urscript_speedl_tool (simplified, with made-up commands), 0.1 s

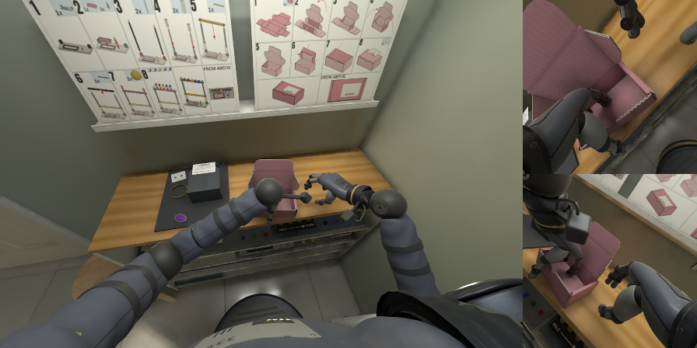R 179 496 345, -31 92 25, -46 -38 80, 42, tips 15 19 124, 24 75 125, 6 76 126, -10 40 66, -21 39 59. L 32 576 327, -6 98 -17, -8 -18 -98, 83, tips 15 2 124, 24 -97 125, 7 -95 125, -10 -40 66, -22 -39 60. Base. Head -9 49. Camera 1422, 0 75 66, 100 0 0

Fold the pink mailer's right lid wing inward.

right: speedl(in_tool([0.000, 0.000, 0.000, 0.00, 0.00, 0.00]), a=5)
right: rq_move(145)
right: set_thumb([0.000, 0.000, 0.000])
right: set_index([0.000, 0.000, 0.000])
right: set_middle([0.000, 0.000, 0.000])
right: set_ring([0.000, 0.000, 0.000])
right: set_little([0.000, 0.000, 0.000])
left: speedl(in_tool([0.000, 0.000, 0.000, 0.00, 0.00, 0.00]), a=5)
left: rq_move(33)
left: set_thumb([0.000, 0.000, 0.000])
left: set_index([0.000, 0.000, 0.000])
left: set_middle([-0.005, -0.010, 0.004])
left: set_ring([0.000, 0.000, 0.000])
left: set_little([0.000, 0.000, 0.000])
set_base([0.010, 0.000, 0.00])
set_head([0.00, 0.00])
